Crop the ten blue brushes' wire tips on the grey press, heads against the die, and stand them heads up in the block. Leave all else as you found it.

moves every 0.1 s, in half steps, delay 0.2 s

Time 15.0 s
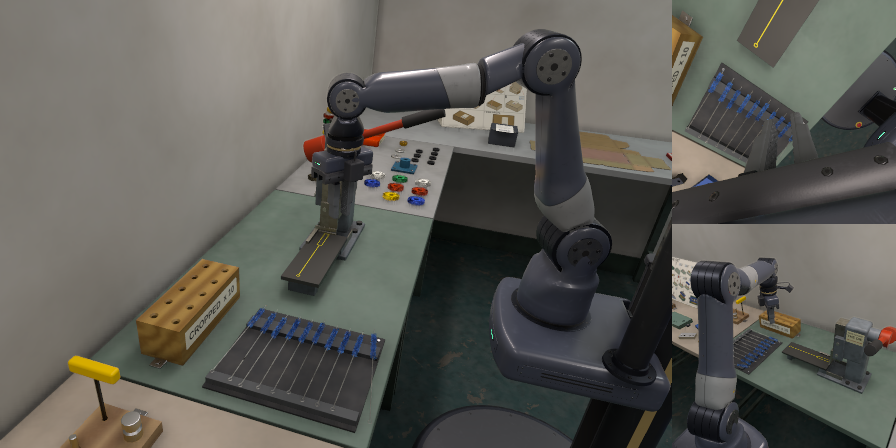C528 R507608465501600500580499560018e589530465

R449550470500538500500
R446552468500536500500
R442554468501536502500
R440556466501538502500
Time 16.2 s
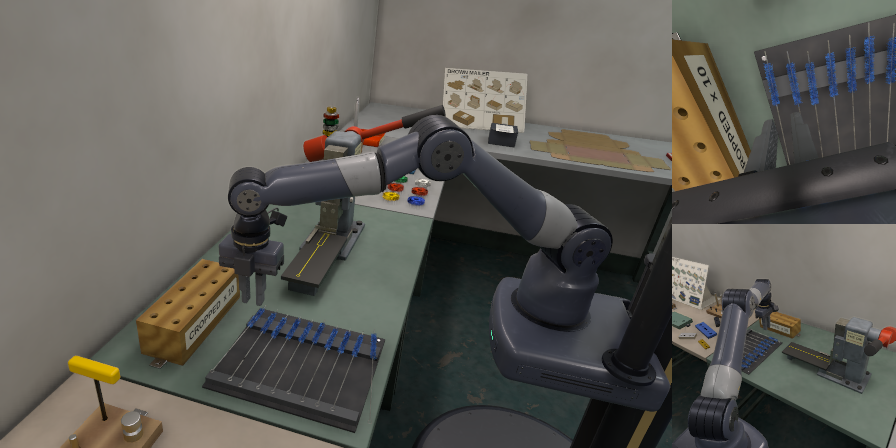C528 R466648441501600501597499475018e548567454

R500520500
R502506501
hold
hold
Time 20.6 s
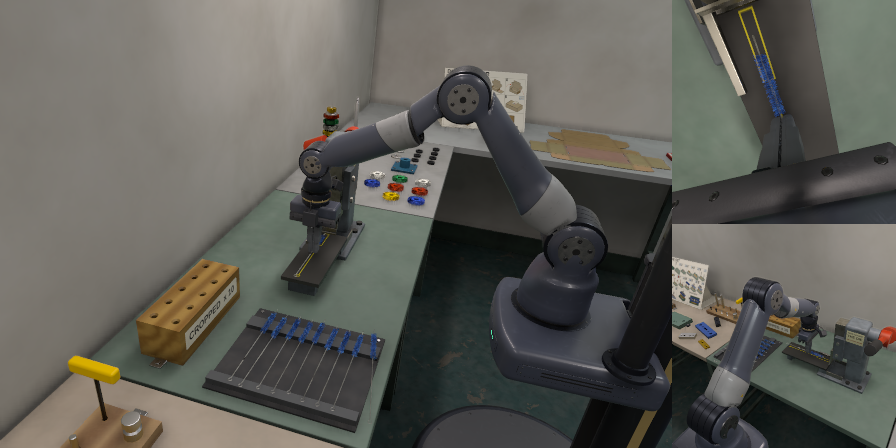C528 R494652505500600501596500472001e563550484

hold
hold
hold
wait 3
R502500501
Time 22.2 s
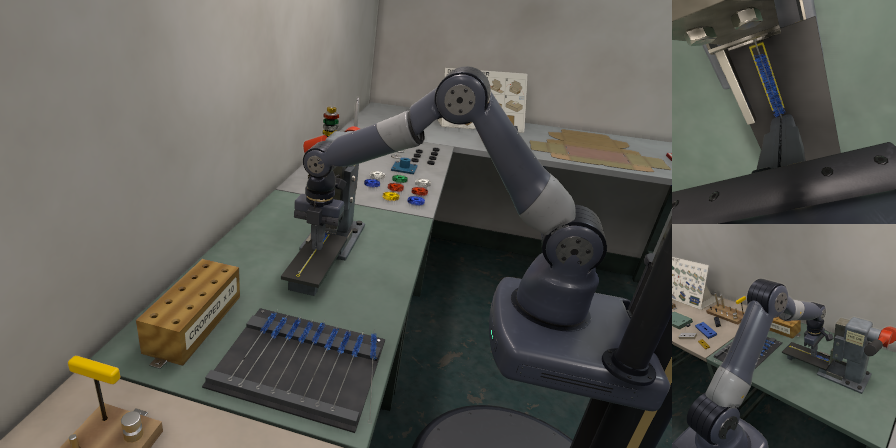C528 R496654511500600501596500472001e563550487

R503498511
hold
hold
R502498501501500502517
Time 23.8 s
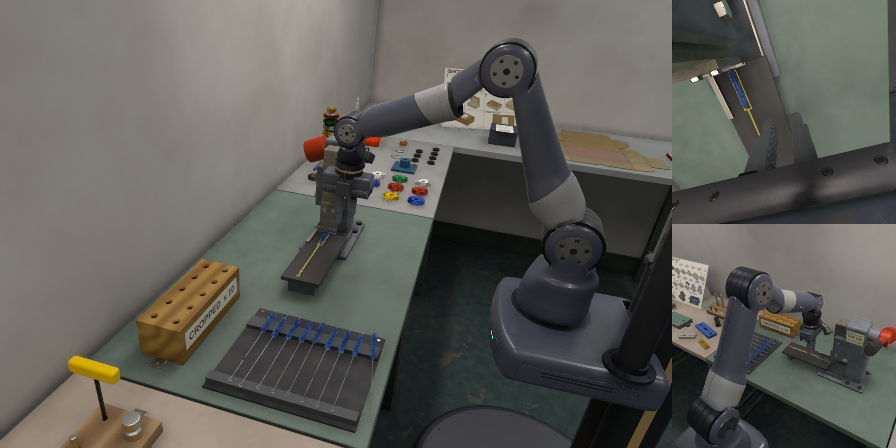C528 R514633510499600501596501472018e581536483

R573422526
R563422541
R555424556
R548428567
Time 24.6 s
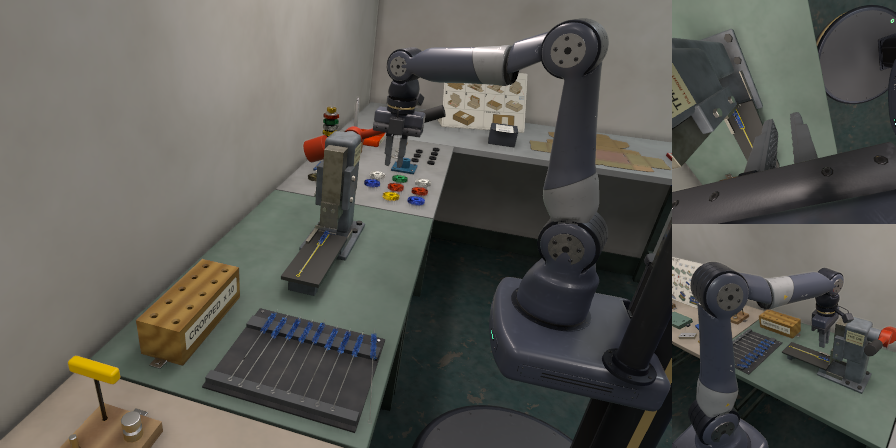C528 R540601528499600500596501472018e607525479

R537432574
R538432576
R538436576
R540442576
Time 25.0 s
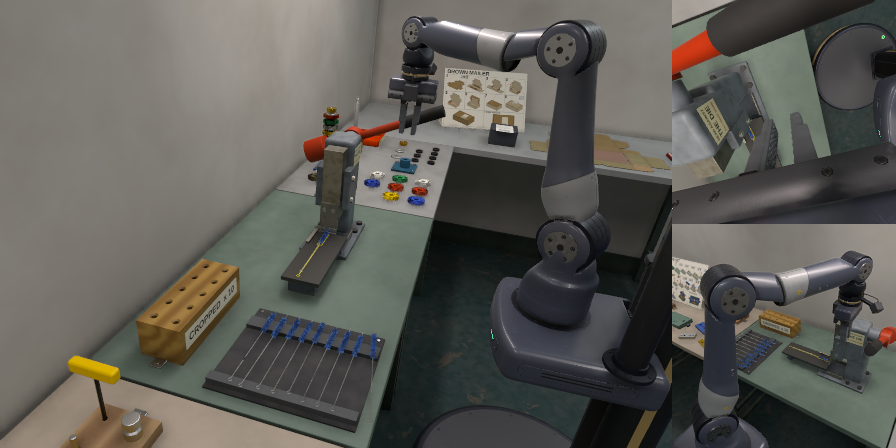C528 R548587543499600500596501472018e607526484

R539454572
R533480555
R527510534
R526538511
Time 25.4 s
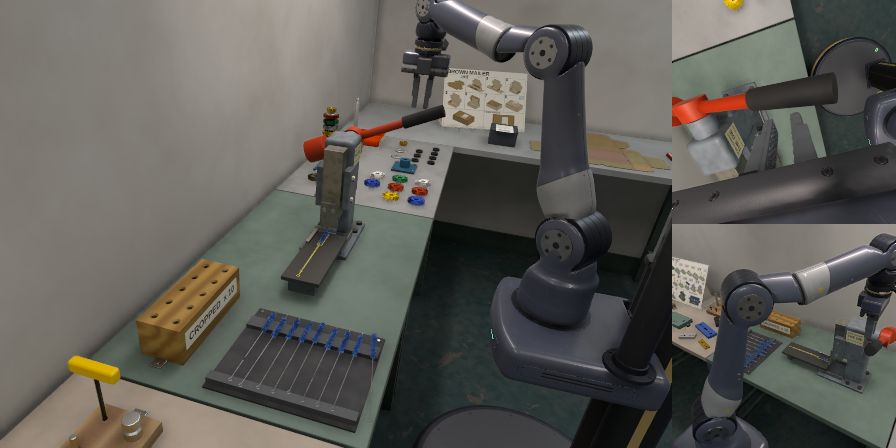C528 R557574561500600500596501472018e606529493

R529560498
R532584494
R530598495
R522598497
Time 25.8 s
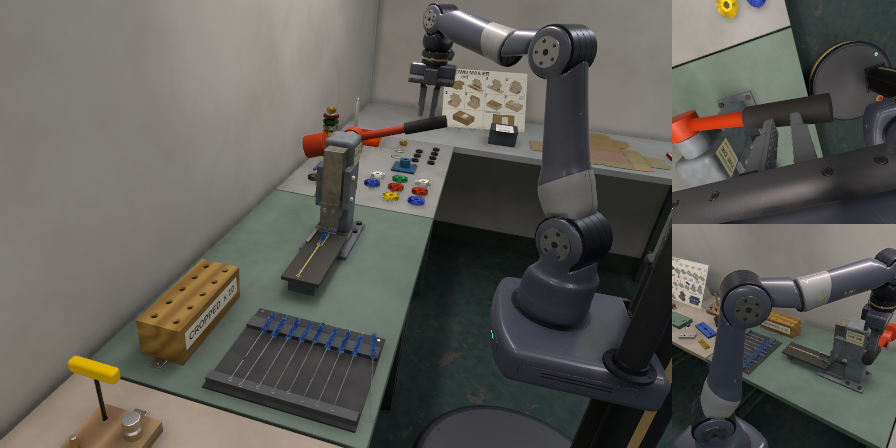C528 R562583563500600500596501472017e608528493

R515592500
R505582503
R501576504
R497576505
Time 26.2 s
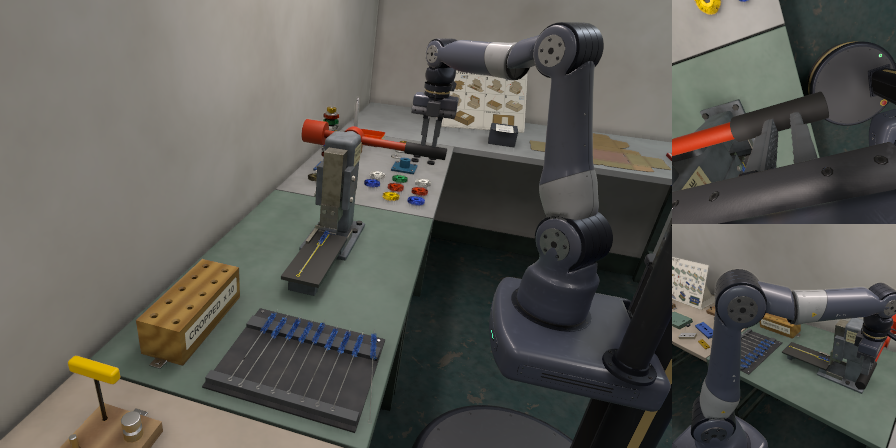C528 R566602562499600500596501472017e610528492

R494580506
R494568506
R495556506
R499528504
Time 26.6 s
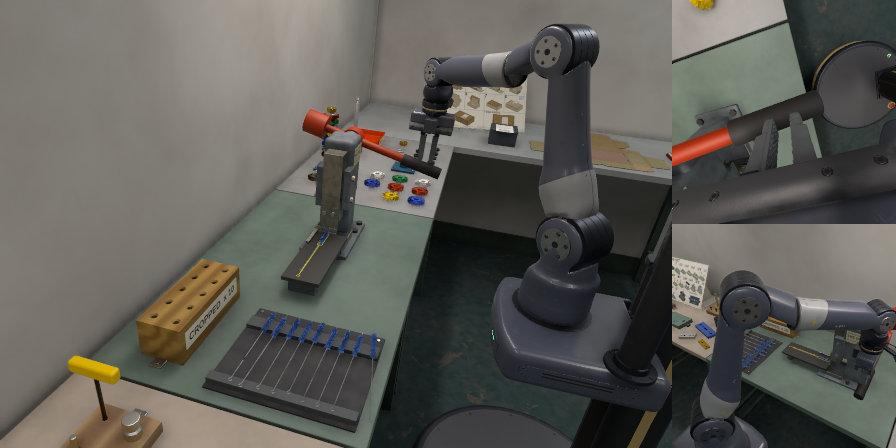C528 R565613562498600501596502472017e608528494

hold
hold
R507494502
R511470501
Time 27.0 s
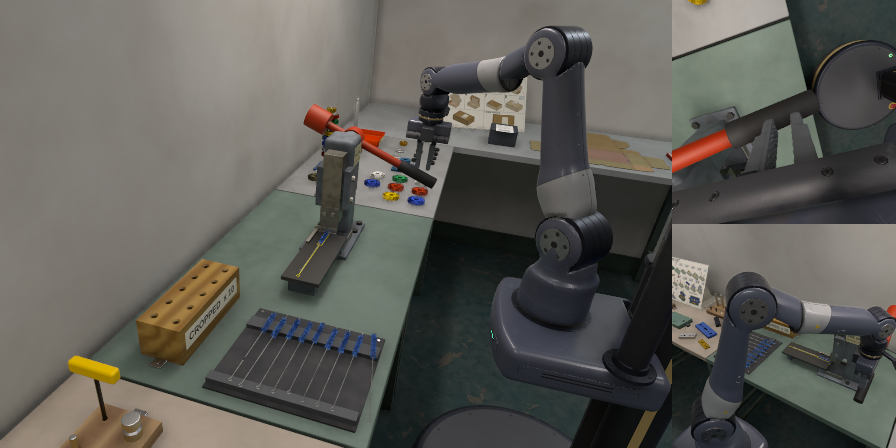C528 R564617563499600500596502472018e607530496

R511438501
R509414501
R499402504
R490398507
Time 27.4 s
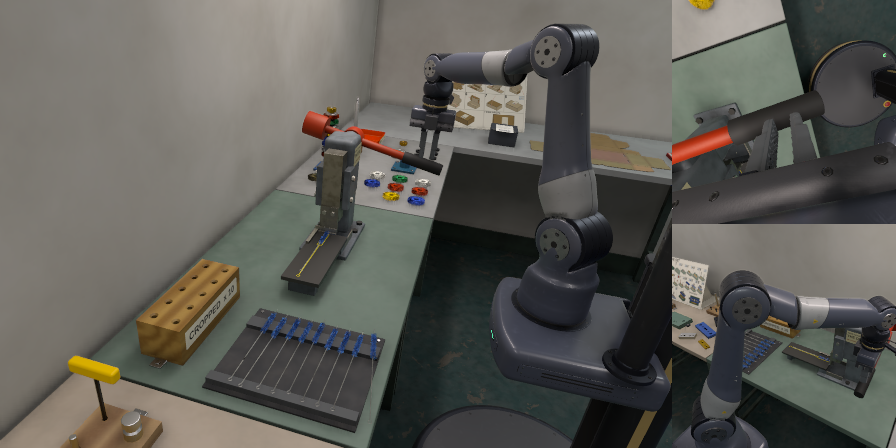C528 R566606562499600500596501472017e609528494

R478402509
R470408511
R469428509
R469450501
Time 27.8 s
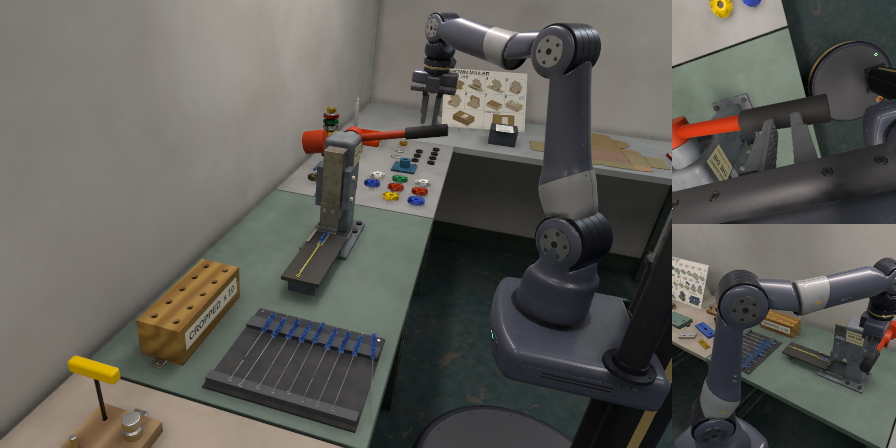C528 R563583563500600500596500472018e609528492

R470480478
R468504449
R466530431
R465552425
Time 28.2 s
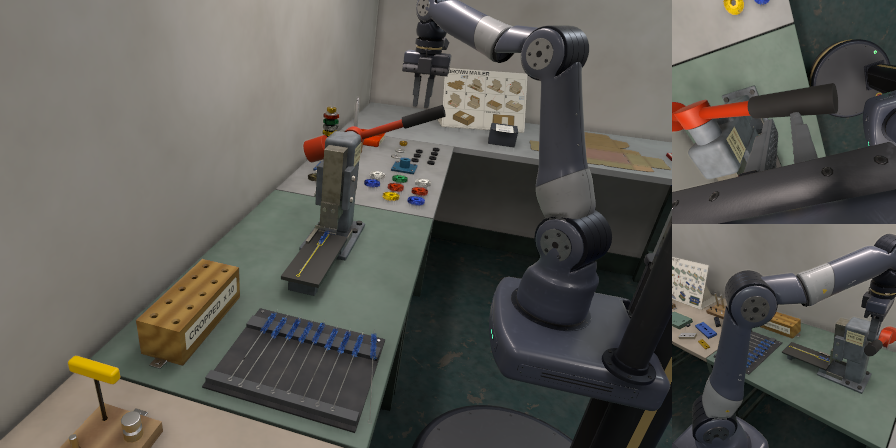C528 R557574562500600500596500472018e605529495

R462564424
R462566424
R465566425
R465564425
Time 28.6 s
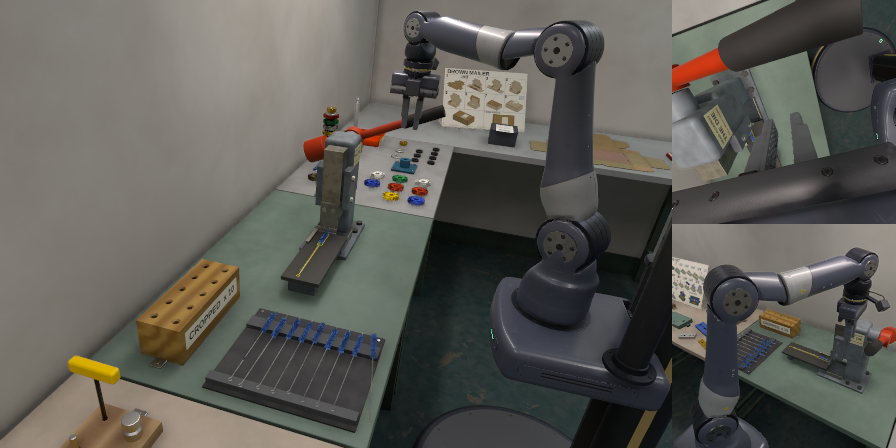C528 R549585546500600501596500472018e607526485

R463564426
R462566424
R461566426
R458568429
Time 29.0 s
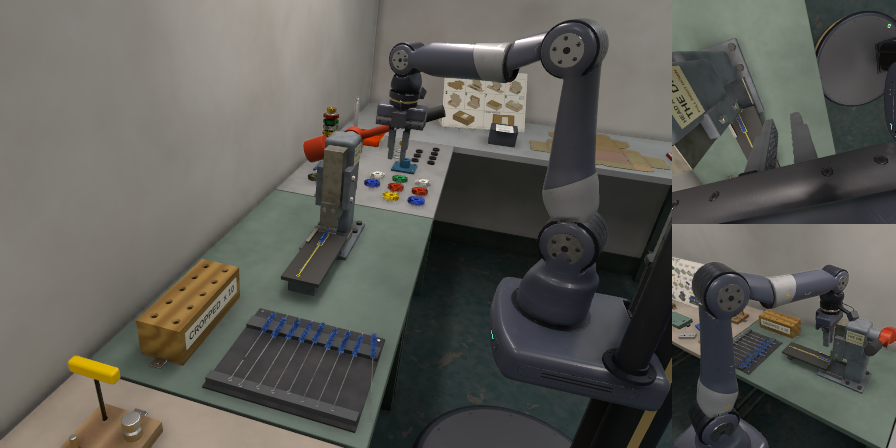C528 R540601528500600501596500472018e607525480

R452570439
R446572452
R436574467
R427574480
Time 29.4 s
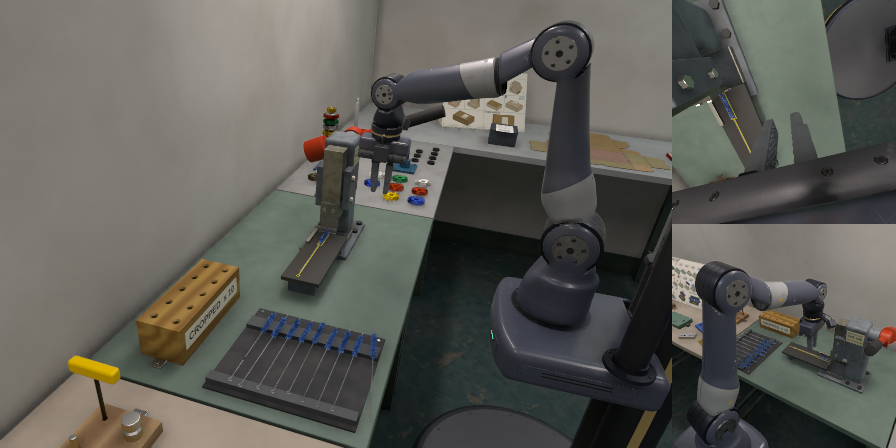C528 R530617513500600501596500472018e601526478

R424570496
R421570507499500502500
R419568516
R422564518
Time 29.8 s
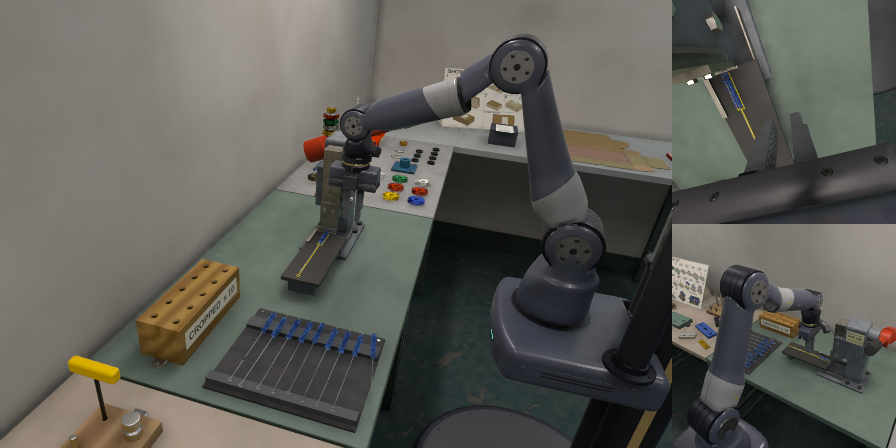C528 R513633510500600501596500472018e585534482

R440562514
R462558512
R481548508
R497534503
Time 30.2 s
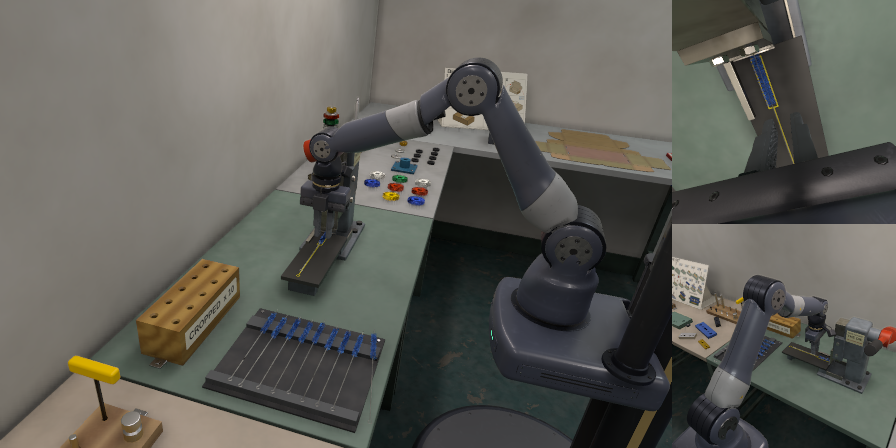C528 R498648512500600500596500472018e568546487

R502516499
hold
hold
hold
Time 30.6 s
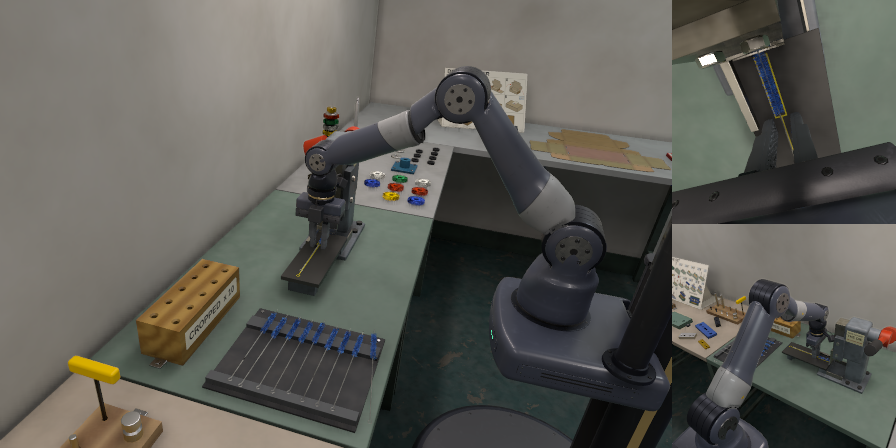C528 R497654513499600500596501472018e564550489

R502498501500500500482
hold
hold
hold
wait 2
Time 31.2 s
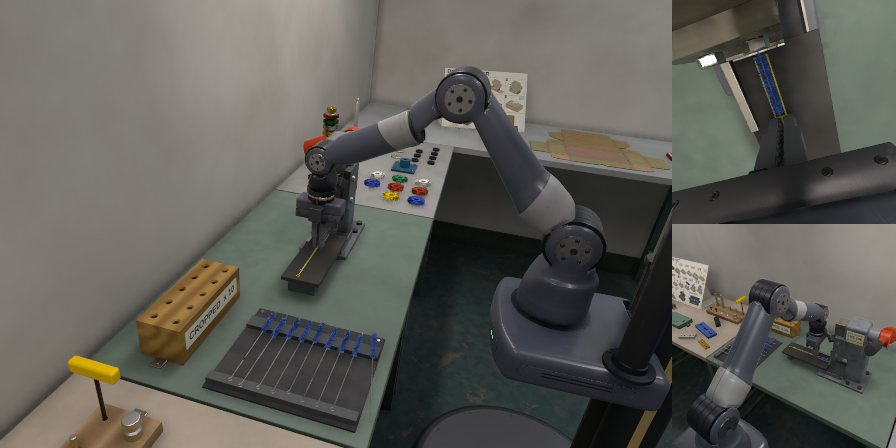C528 R497654513499600500596501472002e564550489

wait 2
R497494484
R491488469
R485480465507496502500
R479474465514490506500
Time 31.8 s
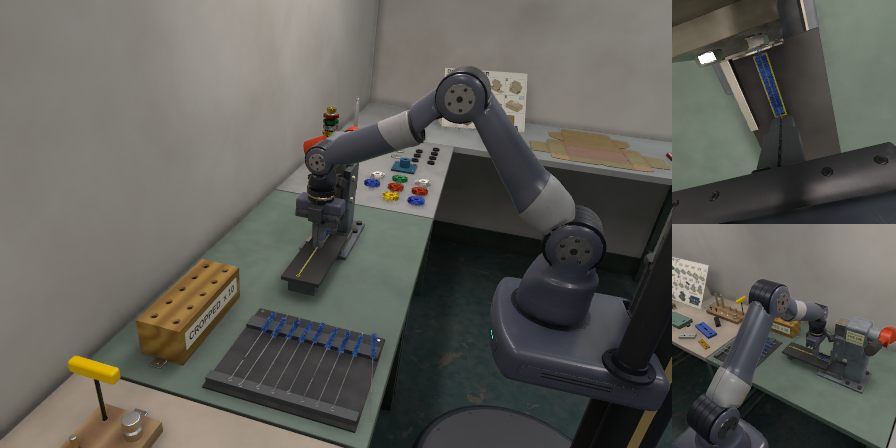C528 R496654512499600500596500472001e564550488

R471464459520484511500
R463456455524480511500
R459450454527480513500
R458450450529480512500
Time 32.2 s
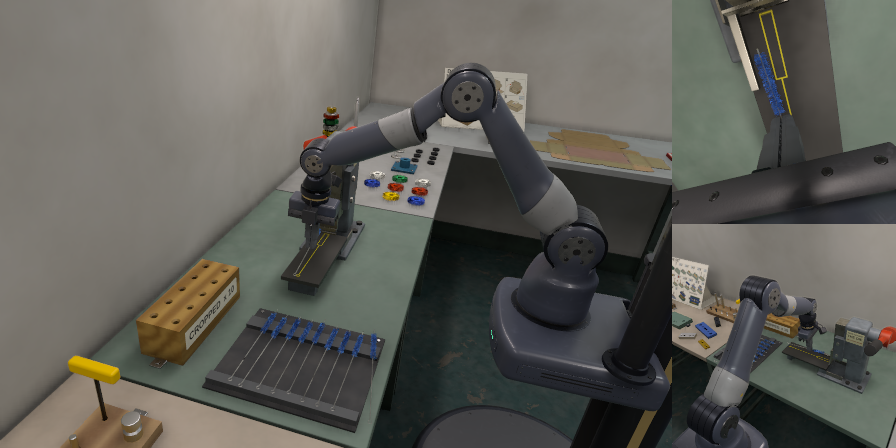C528 R491649503495599509597507479001e565547481

R458450450529478514500
R458454450527478515500
R457456448527480513500
R456462446529480512500
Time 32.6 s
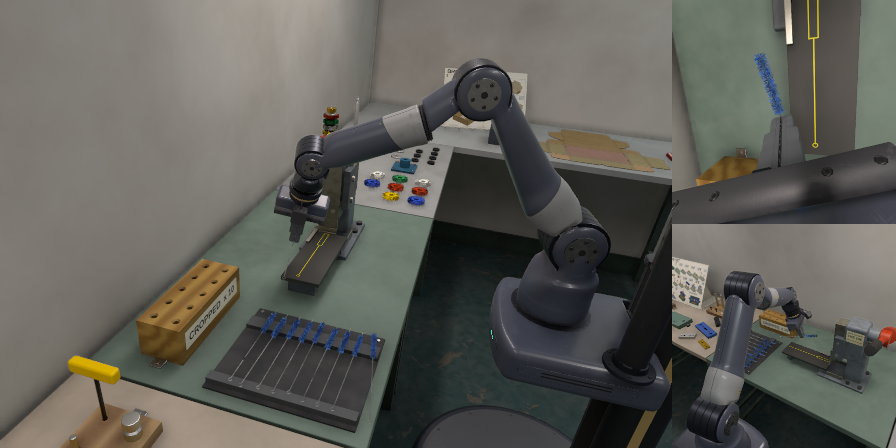C528 R482638493482594529598519497001e567544471

R456470444529478512500
R453474443527480513500
R453476443527480513500
R453480441527478513500
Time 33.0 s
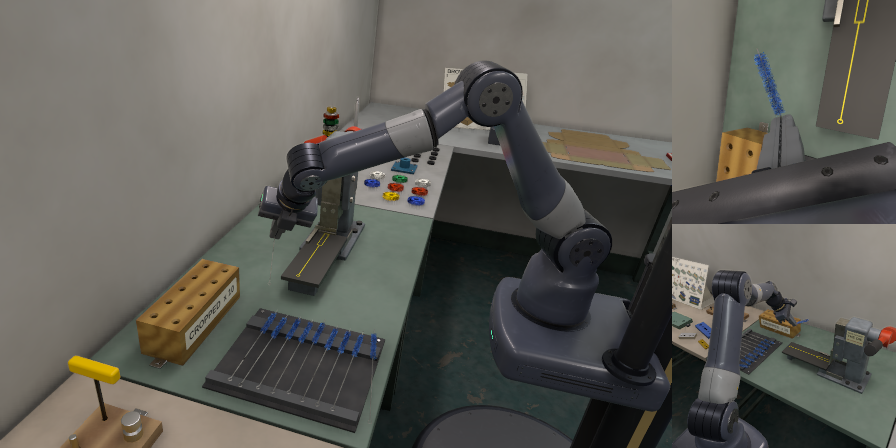C528 R473630482470585542595526516001e566544461

R453480441527478515500
R452480439529480514500
R452478439529480512500
R452480439527478513500
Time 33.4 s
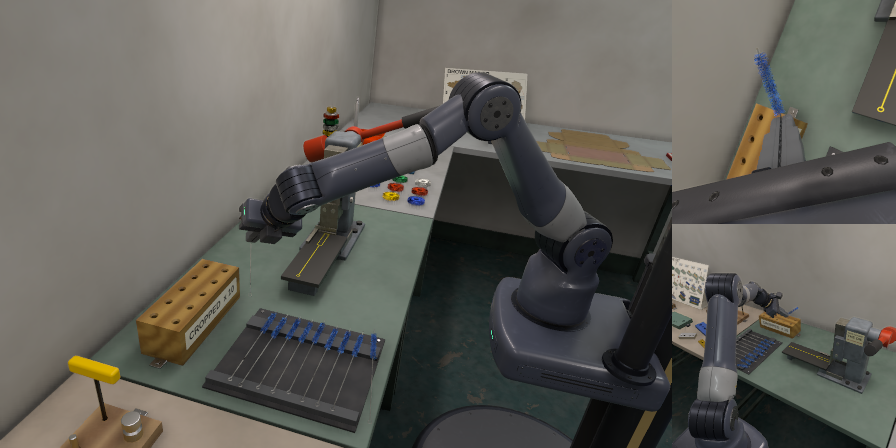C528 R461625467452569554587530539001e563548452

R452478439527478515500
R454478437527480515500
R454478437529480512500
R454478437529478512500
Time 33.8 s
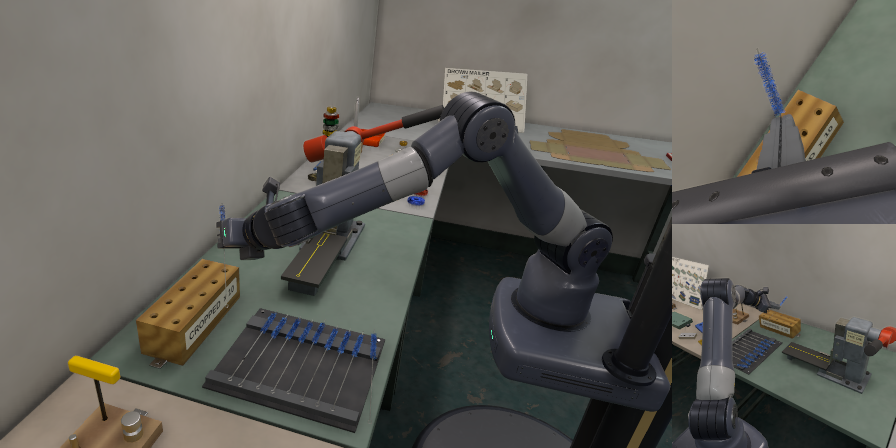C528 R450621453437552558576528558001e559555444

R454478437527478513500
R454476437527478515500
R454480445529478514500
R454484453529478512500
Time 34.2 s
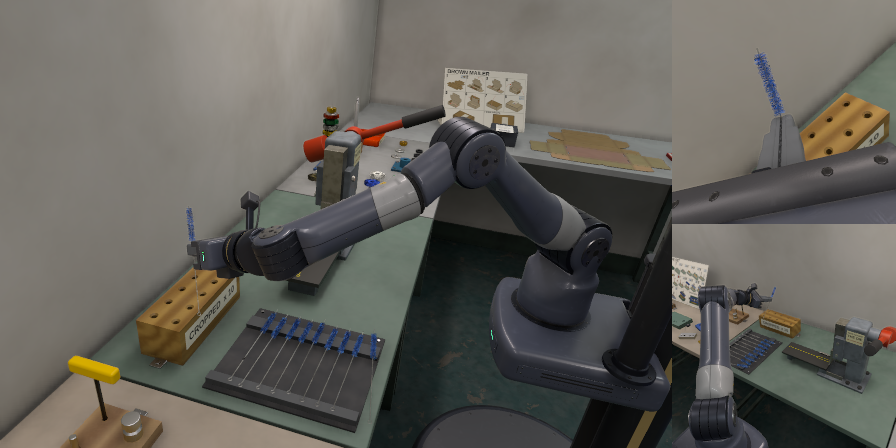C528 R439616438424533556564520575001e555564436

R454490474527480513500
R458496492525480513500
R468500504520484511500
R479502506514488506500
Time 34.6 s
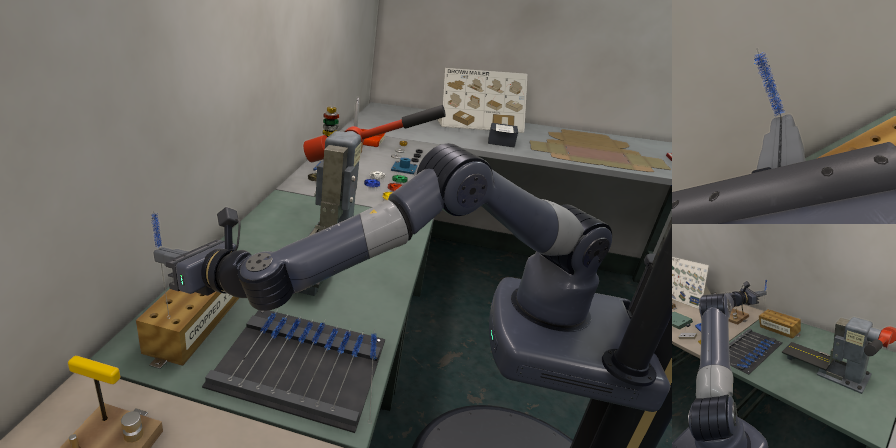C528 R429613428413513548549508587001e550574432

R491500505507494504500
hold
hold
hold
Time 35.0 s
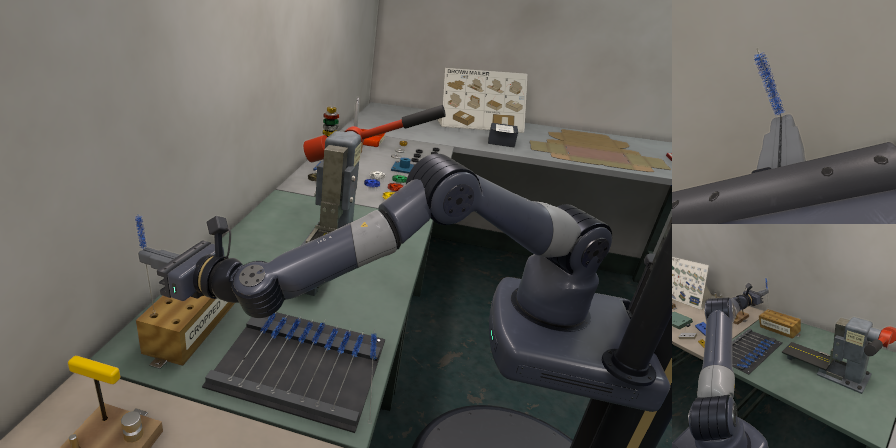C528 R423614428409503541541500591001e548578434

hold
R503496503
R504496505
hold
hold
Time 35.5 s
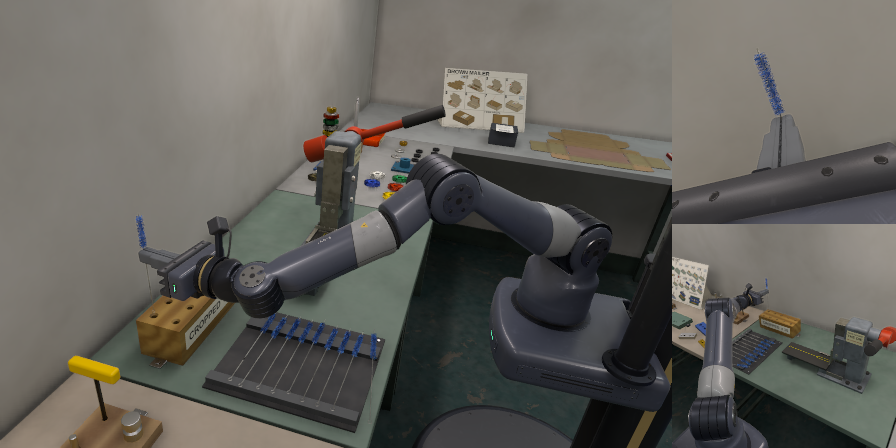C528 R423613428409503541541500591001e548578434

hold
R504508501
R504520501
R502534499
R502546501
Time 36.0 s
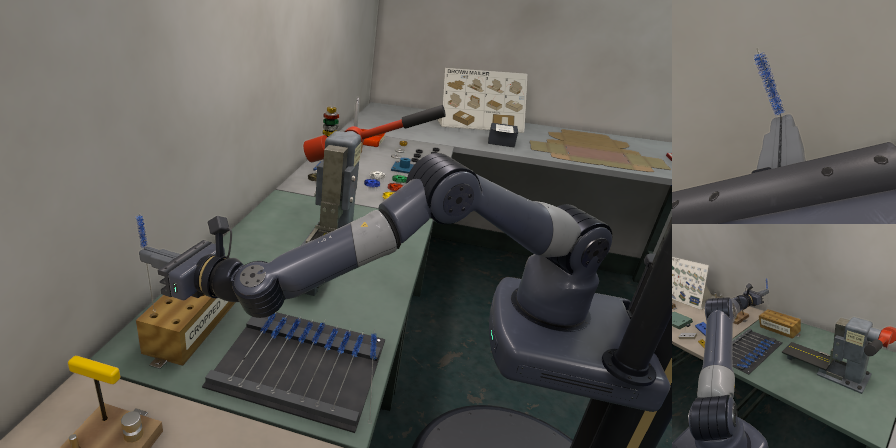C528 R423613429409503541541500591001e548578434

R502558501
R502560501
R502552501
R502536501
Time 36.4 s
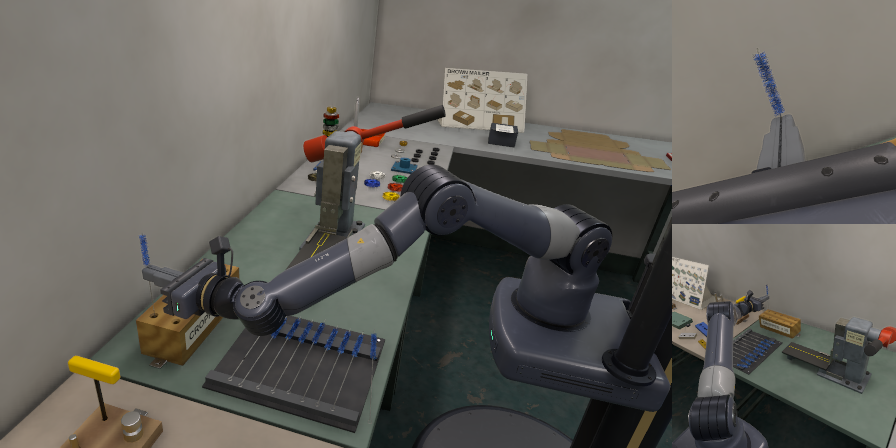C528 R423624428409503541541500591001e546583433

R502520501
hold
hold
R504496501500500500514
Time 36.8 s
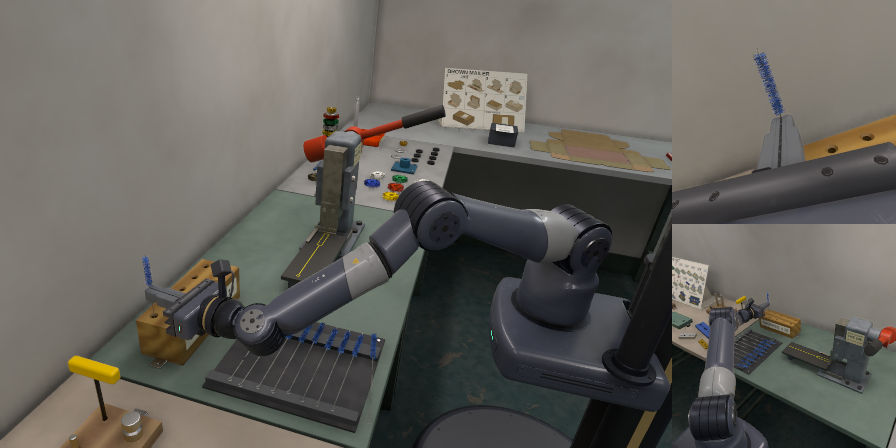C528 R423634428409503541541500591001e544589433

R508496500498500499500
R517496495495504497500
R529494491490508495500
R536498495481512493500
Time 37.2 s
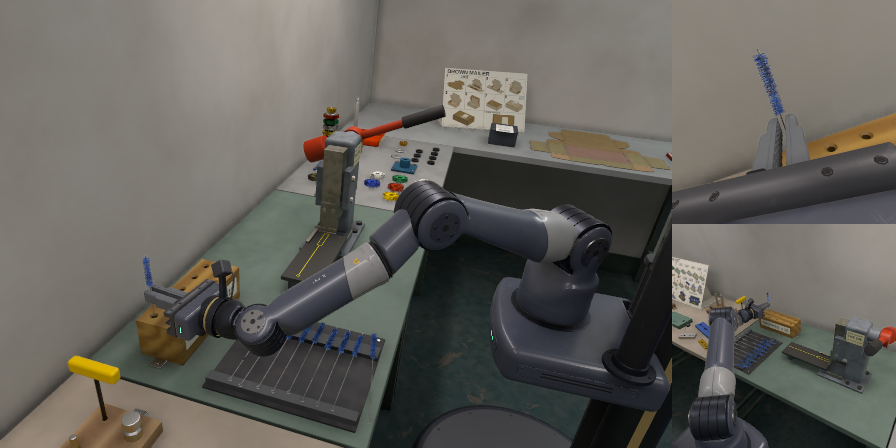C528 R424634428409503541541501591012e544589433

R540502500476518491500
R537508505473520487500
R535510510471522488500
R533512513471522488500
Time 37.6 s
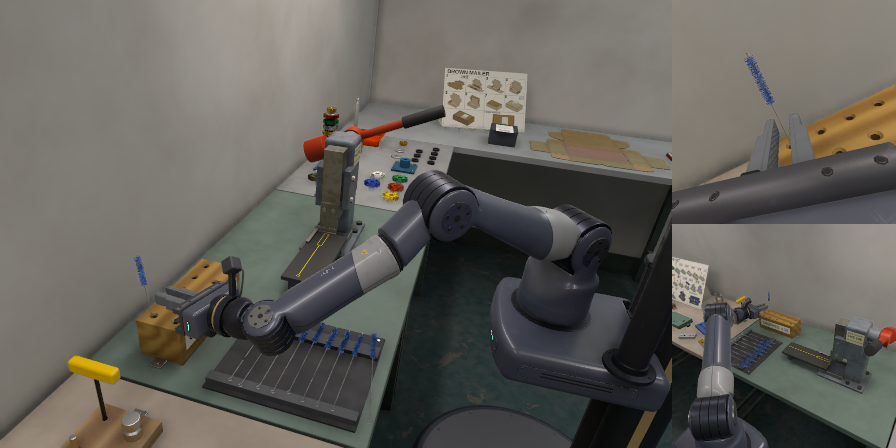C528 R431634427414514548550509586015e547583430

R533510513471522486500
R533510513471522486500
R531512512473522487500
R533512511471520488500
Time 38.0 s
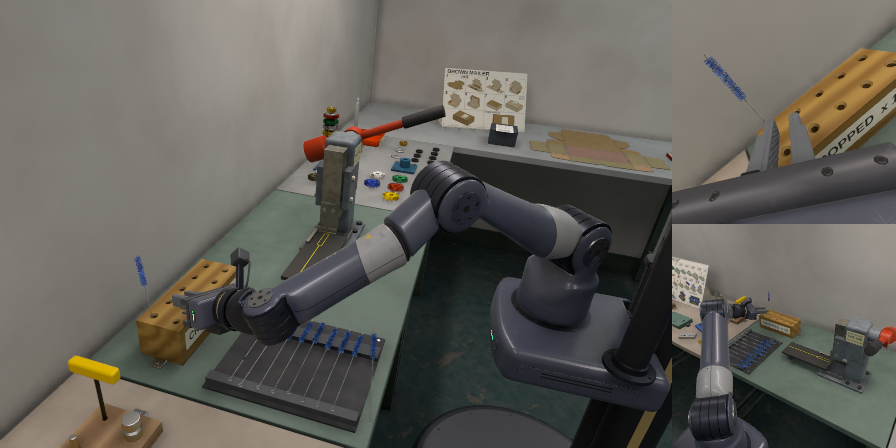C528 R437636429423531556563520575015e549578430

R533512511471520488500
R533510511471522488500
R535512510471522486500
R534512508471522486500
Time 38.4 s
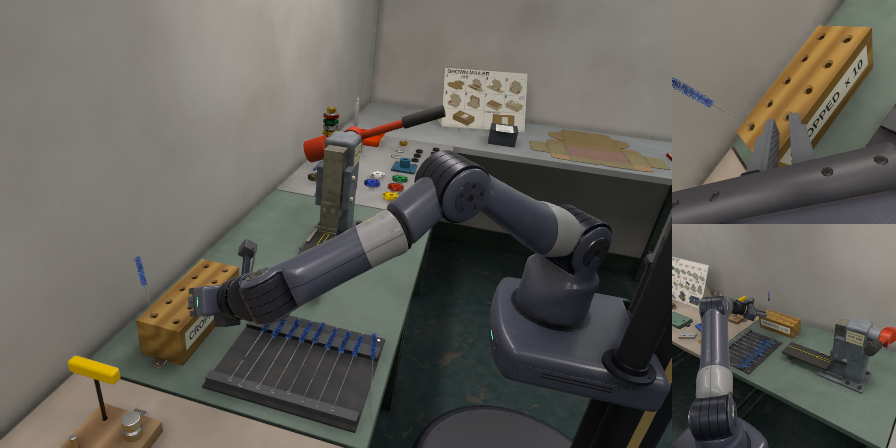C528 R443640431436551558576528559015e550574431

R534510508471522488500
R534510508473522487500
R534510508471522488500
R531510507471520488500
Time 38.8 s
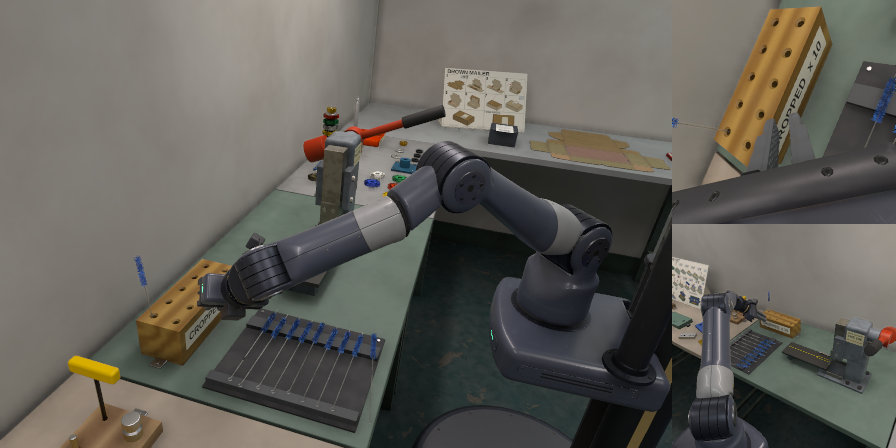C528 R451643433454571553588530537015e551571434

R533510507471520486500
R533510507471522486500
R533508507471522488500
R533508505471522488500
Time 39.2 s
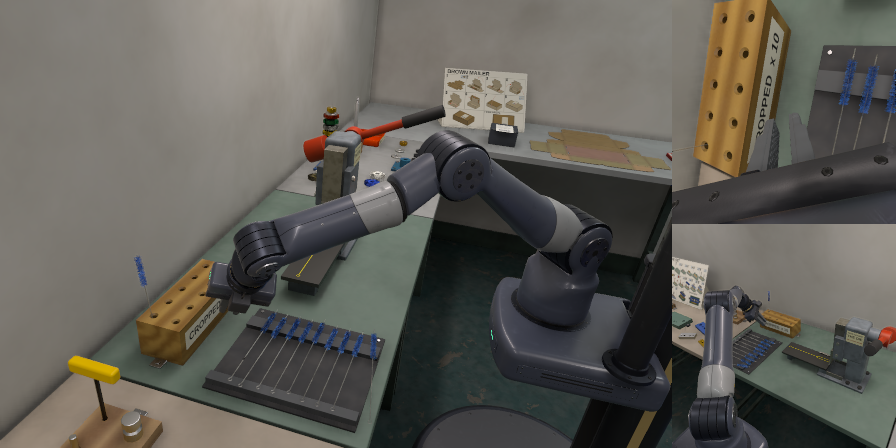C528 R458646435469586542595526516015e551568439

R533508505471522488500
R533510505471520486500
R533510505471520486500
R528516502473522487500
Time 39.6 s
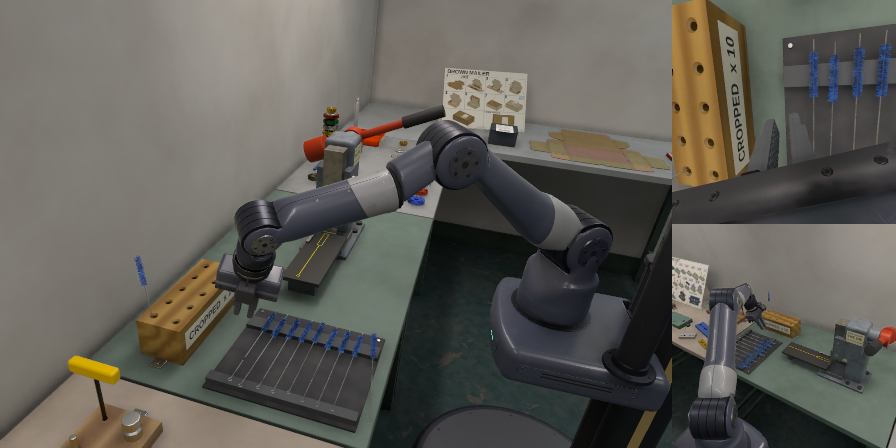C528 R464648435482594528598519497015e551565444

R523524501474520489500
R515526500478516490500
R508522500486510494500
R504512501493504498500
